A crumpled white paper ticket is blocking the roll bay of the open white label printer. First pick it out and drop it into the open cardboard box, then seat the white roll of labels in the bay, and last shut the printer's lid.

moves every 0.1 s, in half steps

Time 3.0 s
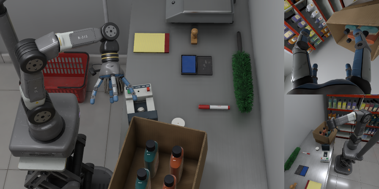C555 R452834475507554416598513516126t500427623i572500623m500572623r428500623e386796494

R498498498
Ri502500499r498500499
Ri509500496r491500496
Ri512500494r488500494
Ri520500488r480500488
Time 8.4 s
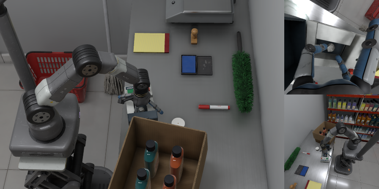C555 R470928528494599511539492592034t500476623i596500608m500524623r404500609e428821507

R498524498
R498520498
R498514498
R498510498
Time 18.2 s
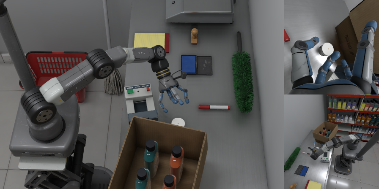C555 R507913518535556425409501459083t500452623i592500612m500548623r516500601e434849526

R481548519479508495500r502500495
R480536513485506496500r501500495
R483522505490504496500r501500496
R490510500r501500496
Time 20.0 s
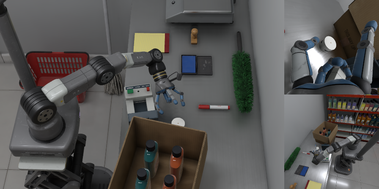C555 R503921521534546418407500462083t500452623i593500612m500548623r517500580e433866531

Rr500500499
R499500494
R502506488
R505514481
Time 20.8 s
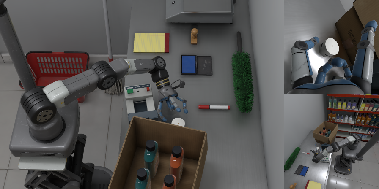C555 R506927514533546418407500462083t500452623i593500612m500548623r517500579e435870527

R505518479500500498500
R502512484
R502508488
R501504492
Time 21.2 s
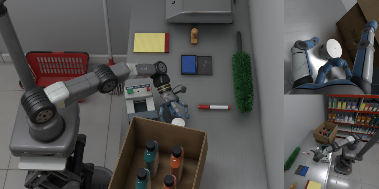C555 R508931511534546418407500462083t500452623i593500612m500548623r517500579e436873526

R499500496
hold
hold
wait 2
Rt500517500m500490500
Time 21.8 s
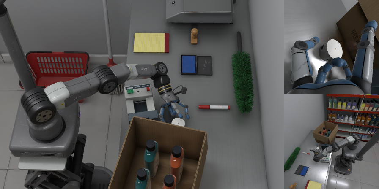C555 R508931510534546418407500462083t500452623i593500612m500548623r517500579e436874525

hold
Rt500517500m500490501
Rm500491500
Rm500491500
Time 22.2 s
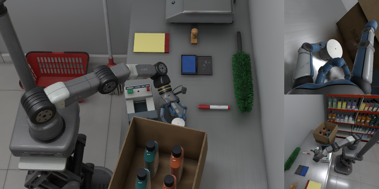C555 R508931510534546418407500462054t500470624i593500612m500538624r517500579e436874525

Rt500502500m500491500
Rm500492500
Rt500502499m500491499
Rt500503499m500490499
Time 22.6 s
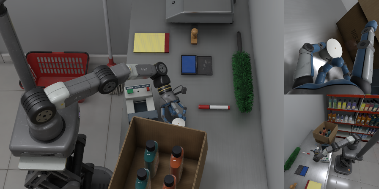C555 R508931510534546418407500462047t500470624i593500612m500531624r517500579e436874525

Rt500505498
Rt500506498
hold
Rt500499500m500498499
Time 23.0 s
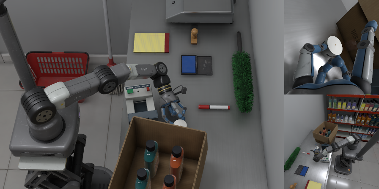C555 R508931510534546418407500462034t500475622i593500612m500523623r517500579e436874525

Rt500497501i504500496
hold
R498490498t500498501
R498482498
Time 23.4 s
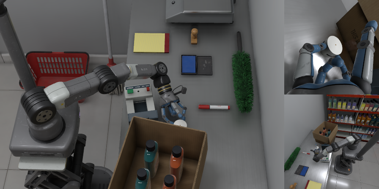C555 R508930510534546418407500462036t500473623i593500612m500522622r517500579e436873525

R498466500
R498450500503500496500
R497434504507500493500
R497424508512500488500
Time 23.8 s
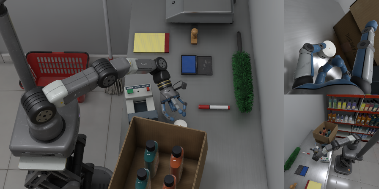C555 R508921511535547419407503462036t500472623i593500612m500522622r517500579e436861526

R491418509515500482500
R485418508517500480500
R477422506522500479500
R471428504524502477500
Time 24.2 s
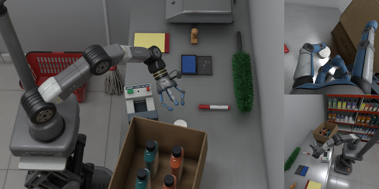C555 R506904514542552425409522464036t500472623i593500612m500522622r517500579e432839524

R465438503530504476500
R461452506537504473500
R460464510543508470500
R460472512548512467500
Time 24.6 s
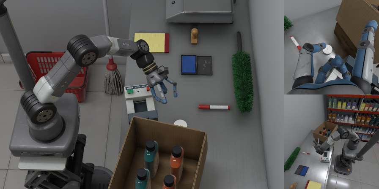C555 R498894516551560439415548476036t500472623i593500612m500522622r517500579e422820519

R459478514549516469500
R459480514551520472500
R459484514553524474500
R459488514552524476500
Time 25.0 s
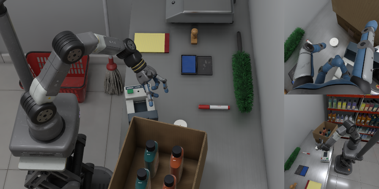C555 R490890520558568456428568510036t500472623i593500612m500522622r517500579e411809513

R459492514552526478500
R459494514552528480500
R461496514553528484500
R462500512553530488500
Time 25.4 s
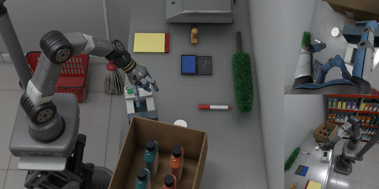C555 R482889524562574472444566550036t500472623i593500612m500522622r517500579e403803508

R462510512552534492500
R461522514551534496500
R461532514551536500500
R461538514550538504500
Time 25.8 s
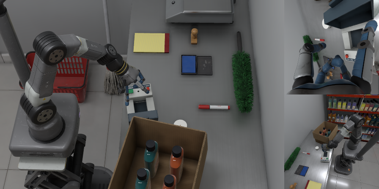C555 R474894527559580486464542583036t500472623i593500612m500522622r517500579e399801506

R464540510546536505500
R469540505541534507500
R476540498531526507500
R485538492519518505500
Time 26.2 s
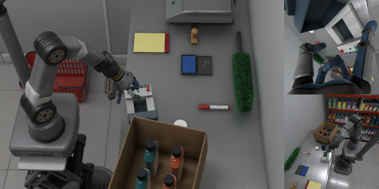C555 R467903529553585496485513598036t500472623i593500612m500522622r517500579e401802506

R489534490510510504500
R494524489506504503500
R497512491
hold
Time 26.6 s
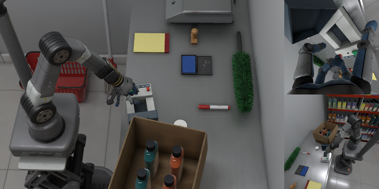C555 R466909528551586498490508599036t500472623i593500612m500522622r517500579e404803507

R498498498
hold
hold
Rt500486500m500508500
R498498498t500483501m500510502
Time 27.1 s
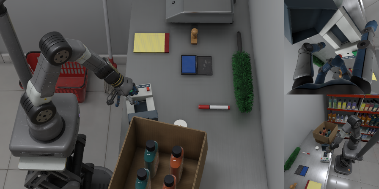C555 R466909528551586498490508599045t500466623i593500612m500525622r517500579e404803507

Rt500483500m500511502
Rt500490499m500511501
Rt500495499m500510500
Rm500509500
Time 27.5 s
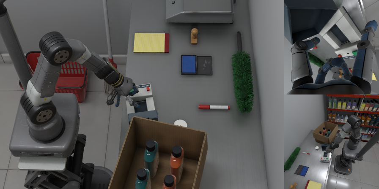C555 R466909528551586498490508599071t500453623i593500612m500537624r517500579e404803507

Rm500509499
Rm500509499
Rm500507499
hold
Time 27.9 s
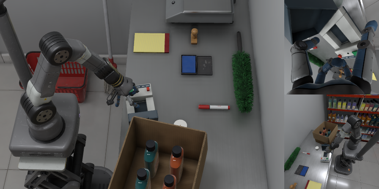C555 R466909528551586498490508599080t500452623i593500611m500546623r517500579e404803507

hold
hold
R505486497494492497500m500501500
R511470496487484492500
R520450491478476486500
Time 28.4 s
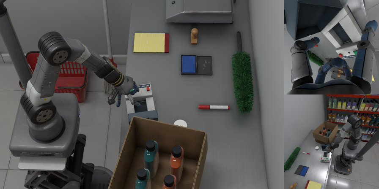C555 R467906528553585498484513598082t500452623i593500611m500548623r517500579e402802506

R526436490470468483500
R530426489464462482500i504500496
R532428487460462484500
R534444487455462489500
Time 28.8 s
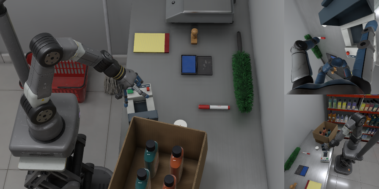C555 R474892525564576493463539584082t500452623i593500611m500548623r517500579e397800503

R534466487452464496500
R534488487451468502500
R532502489450470506500
R532508489448470510500
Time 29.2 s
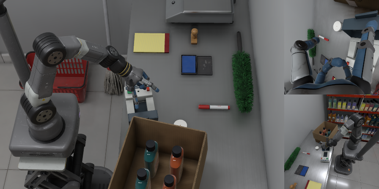C555 R482888523567572483444564553082t500452623i593500611m500548623r517500579e400801505

R532510489447470512500
R530510489449472514500
R530508489449474516500
R532508487449474518500
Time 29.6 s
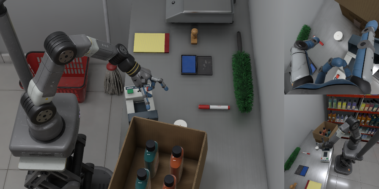C555 R489891521564570469430570513082t500452623i593500611m500548623r517500579e408806510

R532510487446476520500
R532510489446480520500
R532508491448484522500
R530510491448488524500
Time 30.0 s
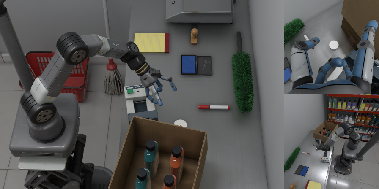C555 R497893518560564452420555476082t500452623i593500611m500548623r517500579e417814516

R530514491450492524500
R530522493454496523500i504500496
R527534494460498524500
R523548496466500523500
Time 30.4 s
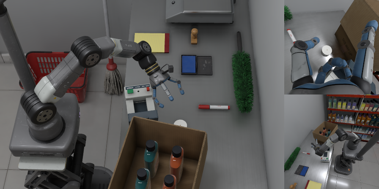C555 R503899517551554433414528458082t500452623i593500611m500548623r517500579e427829523

R521558495473502520500
R513562494477502519500
R506560491479502519500
R501546492486502514500
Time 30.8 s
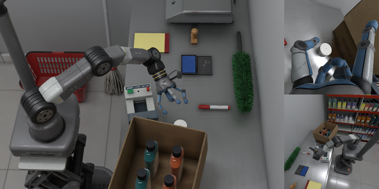C555 R506912515541548422410506456082t500452623i593500611m500548623r517500579e434849527

R499530494491502509500
R497512495
hold
R498498498500500500500
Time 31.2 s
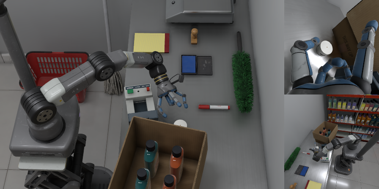C555 R506916514539546420410500457082t500452623i593500611m500548623r517500579e435855527

hold
hold
hold
R499506494
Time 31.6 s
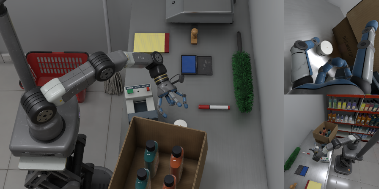C555 R506917514538546420410500457082t500452623i593500611m500548623r517500579e435855527

R502516490
R506528485i504500496
R509536481
R507538479
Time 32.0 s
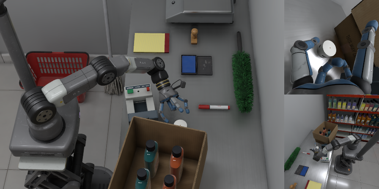C555 R508924511538546420410500457082t500452623i593500611m500548623r517500579e436860526

R507534479
R507528479
R505520481500498500500
R502512486
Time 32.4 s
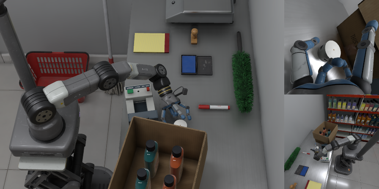C555 R510930507539546420410499456082t500452623i593500611m500548623r517500579e437866524

R502508490
hold
hold
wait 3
Rt500516501m500490501
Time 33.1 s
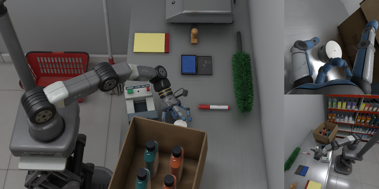C555 R510931507539546420410500456082t500453623i593500611m500548623r517500579e438867524

hold
Rt500516500i504500496m500490500
Rt500509499m500490500
Rm500490500
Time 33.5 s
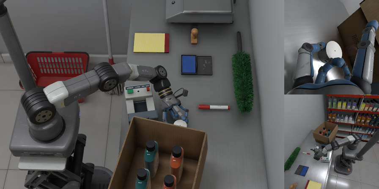C555 R510931507539546420410500456053t500470623i594500611m500536624r517500579e438867524

Rm500491500
Rt500503500m500490499
Rt500505500
Rt500507499
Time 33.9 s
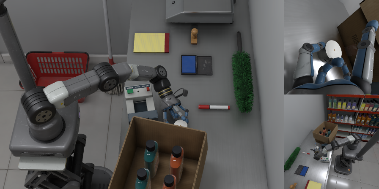C555 R510931507539546420410500456050t500469624i594500611m500533624r517500579e438867524

Rt500510498
Rt500511496
Rt500512495
hold
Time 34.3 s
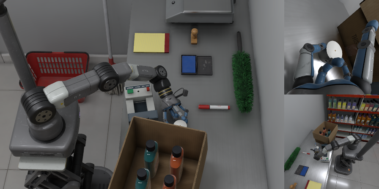C555 R510931507539546420410499456049t500473623i594500611m500536625r517500579e438867524

R498488498
R498476498
R498458500503500496500
R496442501505500495500
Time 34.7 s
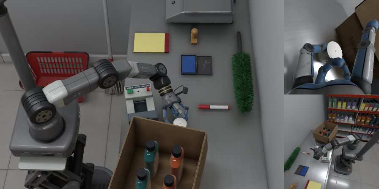C555 R511925507540546421410501456049t500474622i594500611m500537625r517500579e438862524

R495422505510500489500
R493410509515502482500
R485404508520502479500
R477404506524502475500
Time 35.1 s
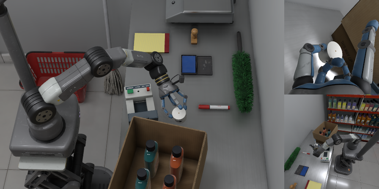C555 R509906509546550426411519458049t500474622i594500611m500537625r517500579e434842523

R468414507528502474500
R465428507533504473500
R460446510541508470500
R457462514545510469500
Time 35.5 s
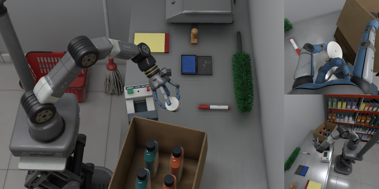C555 R501892512555558439417548471049t500474622i594500611m500537625r517500579e424821518

R457476515549512469500
R459484516551514472500
R459488516553518474500
R459492516554522476500
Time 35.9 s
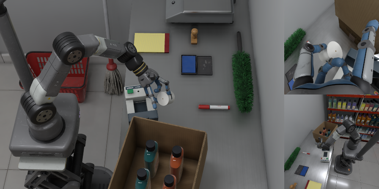C555 R493890516562566456428569503049t500474622i594500611m500537625r517500579e413810513

R457492517554524478500
R457492517554524480500
R459492516553526482500
R459494516553528486500
